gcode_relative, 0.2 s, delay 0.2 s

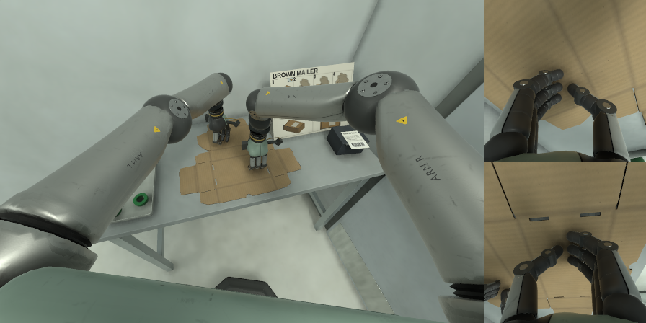R 606 15 19, 0 4 -100, -94 -35 -1, 5, tips 0 -12 143, 23 11 145, 0 11 145, -23 10 146. L 722 177 20, 3 -3 -100, -97 24 -4, 7, tips 0 13 144, 23 -12 146, 0 -12 146, -23 -12 146. Base. Camera 124 8 623, 62 7 -78, 12 -99 0

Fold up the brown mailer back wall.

T1 G91 G1 X-15.4 Y0.2 Z-0.2 A0.0 B0.0 C0.0 S0.0
T1 M100 (thumb) 0.0 0.8 -0.2
T2 G91 G1 X-16.9 Y0.7 Z-2.3 A0.0 B0.0 C0.0 S9.5
